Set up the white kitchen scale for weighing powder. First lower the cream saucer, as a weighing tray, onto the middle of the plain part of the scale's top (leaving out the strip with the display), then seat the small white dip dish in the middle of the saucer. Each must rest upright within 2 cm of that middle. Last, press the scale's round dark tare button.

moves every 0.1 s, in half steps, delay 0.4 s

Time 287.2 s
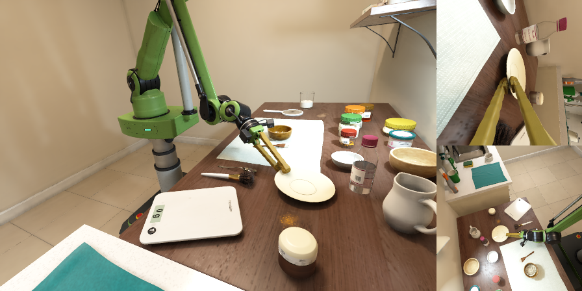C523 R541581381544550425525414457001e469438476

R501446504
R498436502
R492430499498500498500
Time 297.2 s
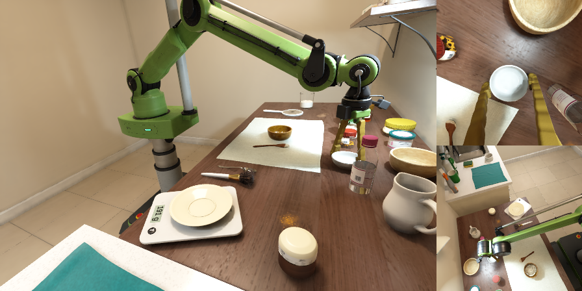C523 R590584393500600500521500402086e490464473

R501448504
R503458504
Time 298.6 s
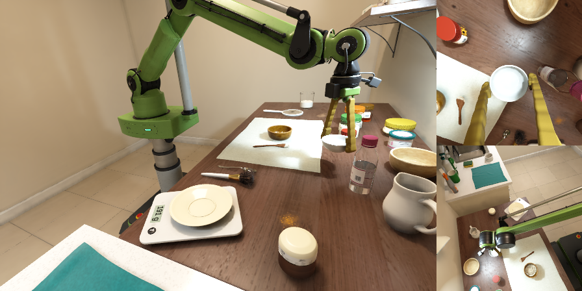C523 R578568392501600500521500402086e481451475

R397494466
R397494464
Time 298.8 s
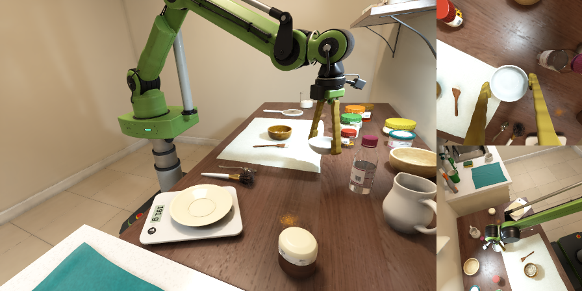C523 R567568390501600500521500402086e476445475

R398494459
R400494455
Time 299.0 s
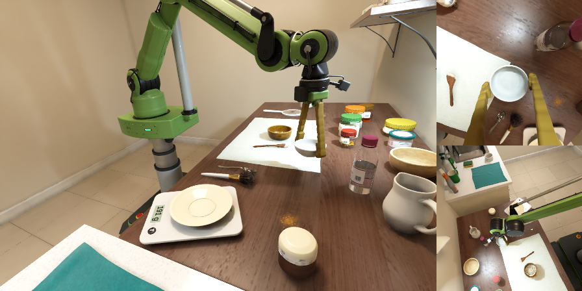C523 R556568387501600500521500402086e470440475

R401494453
R403494451
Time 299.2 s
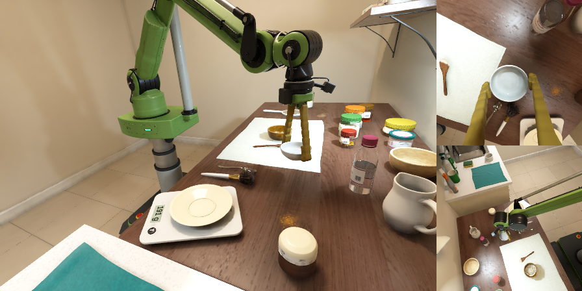C523 R545567383501600500521500402086e465437474

R405494448
R405494448498500502500
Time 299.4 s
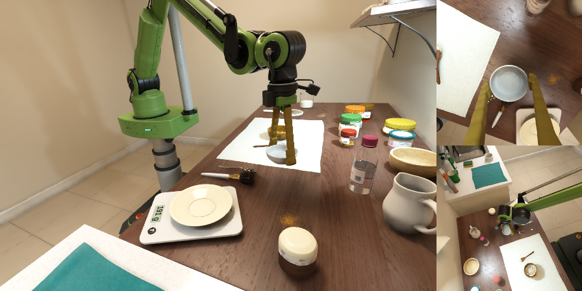C523 R534567378501600500521500402086e459434473

R405494448
R405496448
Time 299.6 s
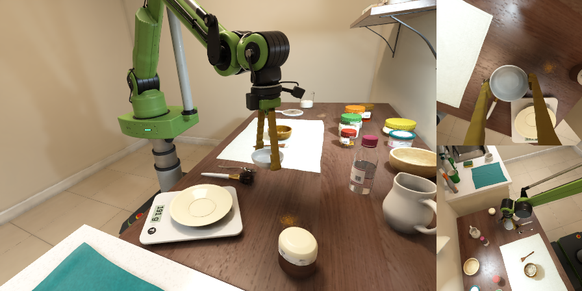C523 R524567373501600501521500402086e454432471

R405496448
R407496452
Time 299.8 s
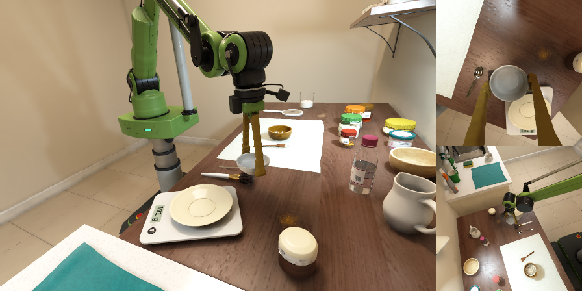C523 R513566368501600501521500402086e450431469

R421506462
R439522473
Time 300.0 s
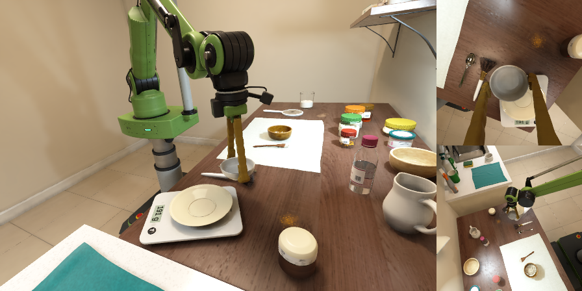C523 R503566362501600500521500402086e445430467

R468538487
R488544498
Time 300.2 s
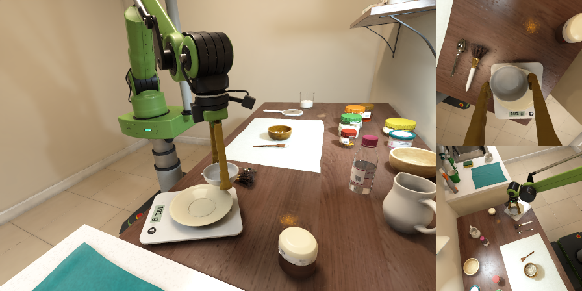C523 R493566356501600500521500402086e441430465

R500540502
R500530502
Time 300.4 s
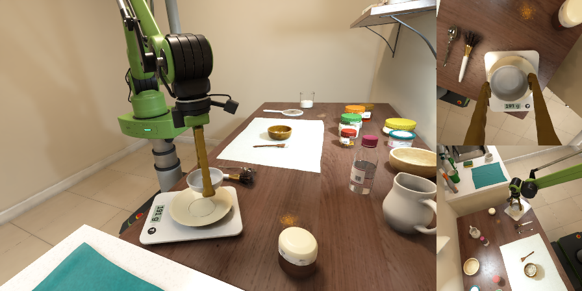C523 R485567353501600500521500402086e437430463

R502522502
R502516502500500500510
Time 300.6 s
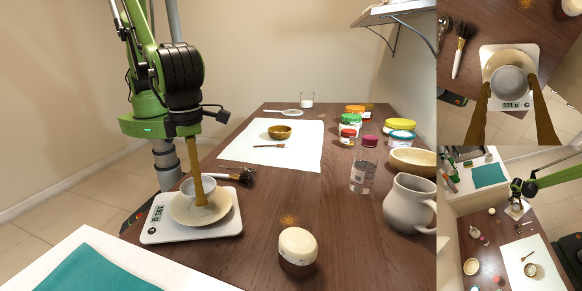C523 R482572351501600500521500402086e436431461

hold
hold
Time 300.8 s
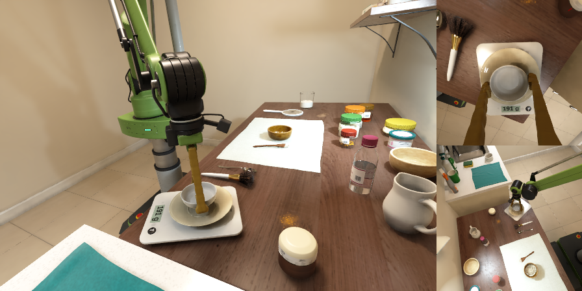C523 R482576352500600500521500402086e437433459

hold
R500498502
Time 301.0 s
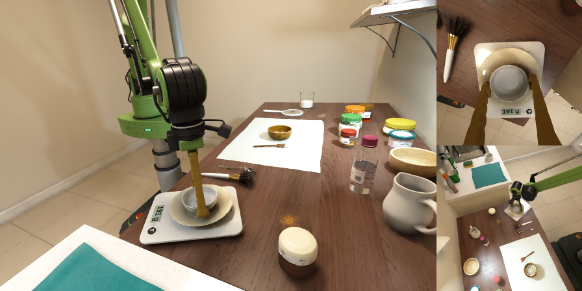C523 R482578351500600500521500402086e438435458

hold
hold
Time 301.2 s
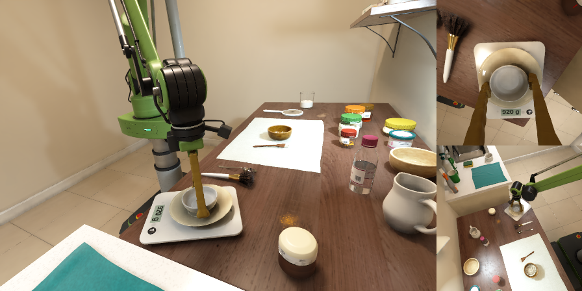C523 R482578351500600500521500402089e438435457

hold
R500474502
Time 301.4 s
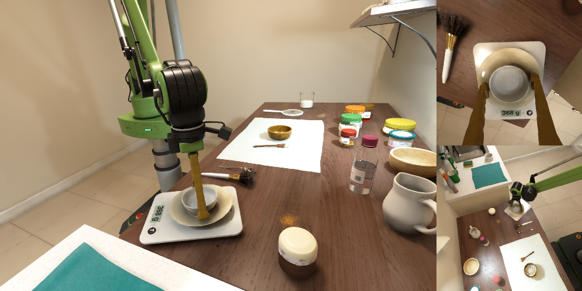C523 R482579351500600500521500402096e438435457

R498448500
R483434493
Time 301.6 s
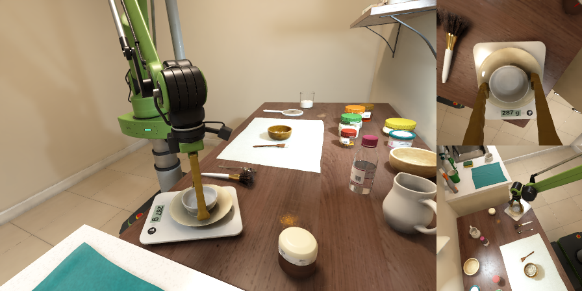C523 R482579351500600500521500402096e438435457

R467436481500498500460
R445460470500498500460
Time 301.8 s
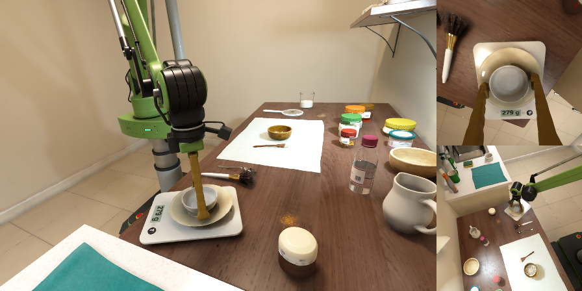C523 R482579351500600500521500402096e438435457

R432484464500498500460
R424500457500498500460
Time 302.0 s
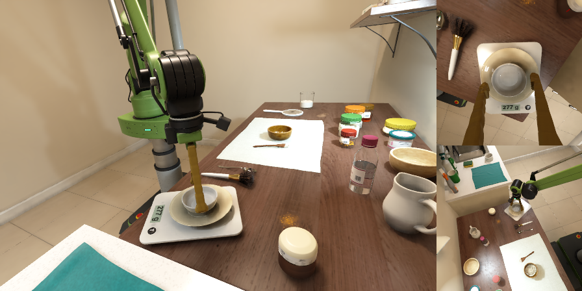C523 R482572351500600500522500402096e437433459

R425502459500498502460
R429506463498498502460
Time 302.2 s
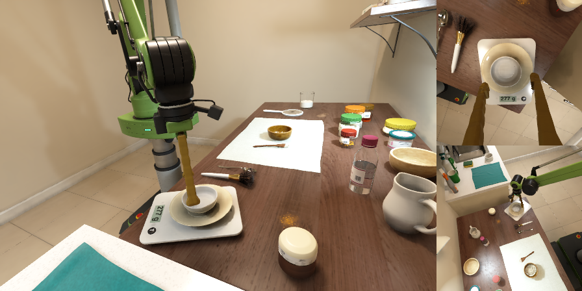C523 R477566349500600500522500403095e434430461

R438510465498498500460
R456516477498498500460
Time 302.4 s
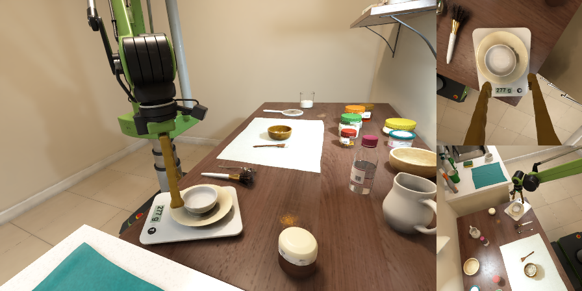C523 R469565344501600500523500403080e431430460

R473522486500498502460
R491516495500500502460
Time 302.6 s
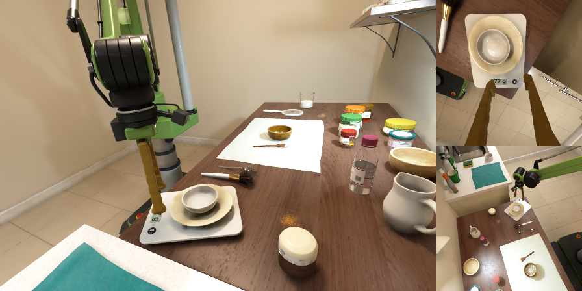C523 R461566340500600501524500403063e428431458

hold
hold
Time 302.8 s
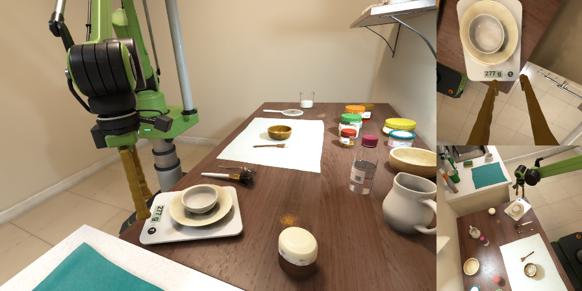C523 R455567336501600500524500403045e425433456

hold
R500498502
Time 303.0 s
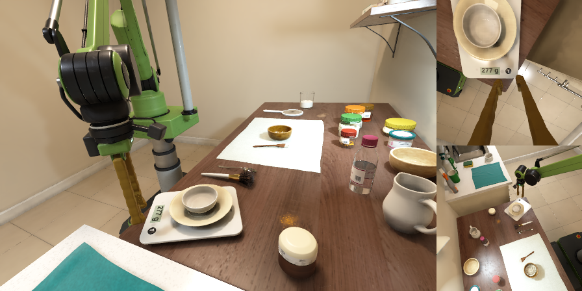C523 R453570335500600500525500403027e424434454

R502500502
R509512503
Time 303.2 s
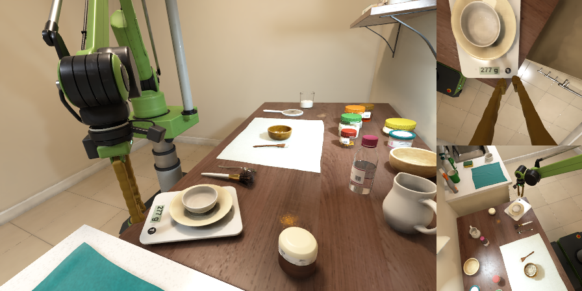C523 R453570335500600500525500403009e424435453

R517526505
R519530507
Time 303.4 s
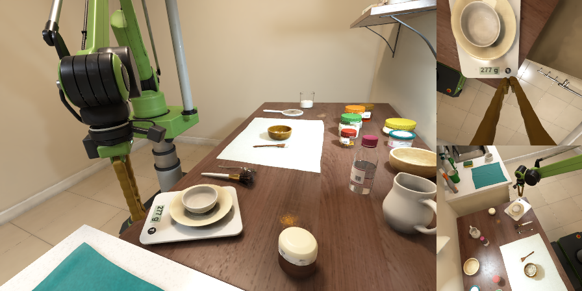C523 R453570335500600500525500403000e424435453

R517530505
R511526504
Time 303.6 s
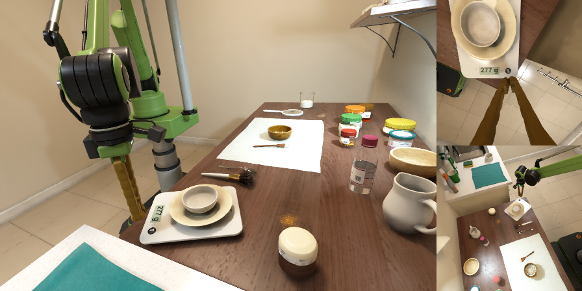C523 R453571335500600500525500403000e424435453

R504524501
R500522502
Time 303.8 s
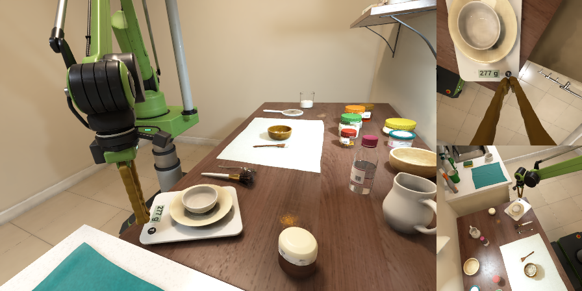C523 R455574336500600500525500403000e425436452

R500520502
R502510502
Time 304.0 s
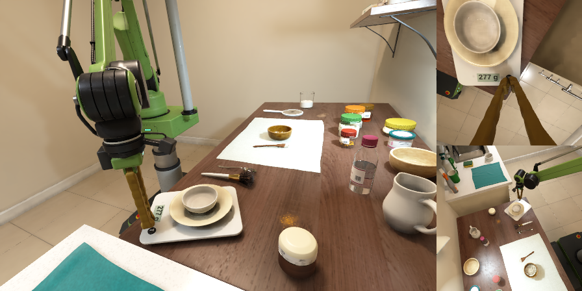C523 R456577336500600500525500403000e426437451

hold
hold
